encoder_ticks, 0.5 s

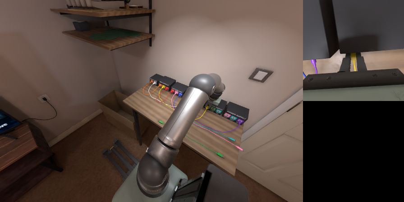R joints 91 50 -10 74 12 47 -13, -37 -668 47, -1 -17 -99, -100 2 0, 14. Torso joints 528. Base. Camera -17 86 683, 44 -56 -70, -79 -61 0
3081,2620,1930,2889,2183,2585,1898,14,528,0,0,2048

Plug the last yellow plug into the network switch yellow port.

3080,2613,1931,2901,2183,2570,1897,24,528,0,0,2048
